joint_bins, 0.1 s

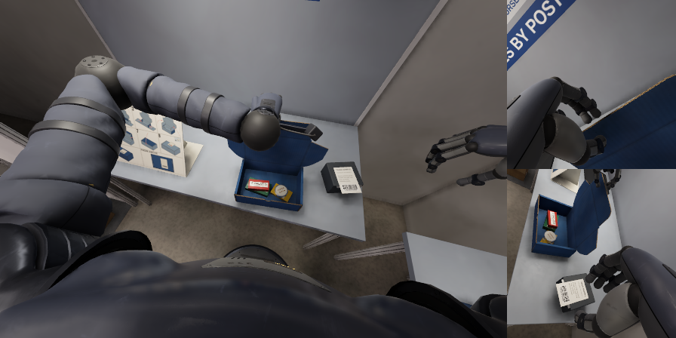R joints 52 105 -44 120 129 -66 -47, 358 -370 357, 0 0 -100, 50 87 0, 40, tips 15 19 124, 21 74 125, 4 74 125, -12 75 122, -27 77 109. L joints 90 24 -96 126 26 -98 100, 511 18 307, 42 0 -91, -91 0 -42, 23, tips 15 -27 124, 24 -66 125, 6 -66 125, -10 -40 65, -21 -39 59. Torso joints 752. Base. Camera 117 11 668, 51 8 -86, 16 -99 0

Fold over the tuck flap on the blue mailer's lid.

128 128 128 128 128 128 128 106 128 128 128 128 128 128 128 128 128 128 128 128 128 128 128 128 128 128 128 127 128 128 69 128 128 128 128 128 128 128 128 128 128 128 128 128 128 128 128 128 128 128
